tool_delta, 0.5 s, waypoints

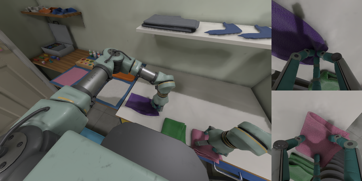R 374 542 118, 7 98 17, -37 18 -91, 72, tips 0 -44 146, 38 22 147, -38 22 147. L 152 552 332, 0 100 0, 79 0 61, 5, tips 0 9 146, 11 -7 146, -9 -6 146. Base. Head 22 48. Camera 1321, 0 74 67, 100 0 0

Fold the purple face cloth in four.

R501506495499500500503t500500500i502503501m499503501 L502499499500500500510t500480488i475516481m525515480 B500500500 E499500
